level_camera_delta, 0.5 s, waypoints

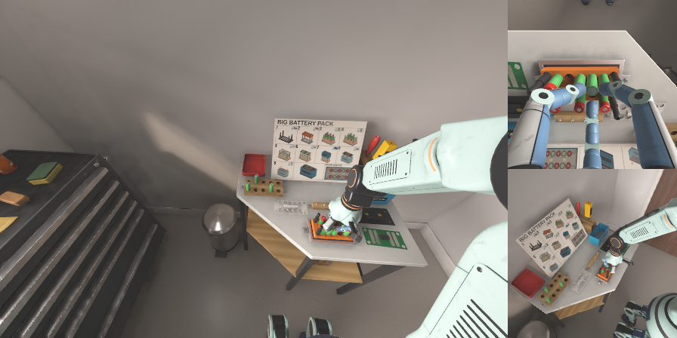R 285 584 278, -1 100 0, -83 -1 56, 22, tips 0 -19 146, 17 9 146, -16 9 146. Base. Camera 682, 0 72 69, 100 0 0

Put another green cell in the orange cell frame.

R480478520500500500505t500498500i501501500m498501500
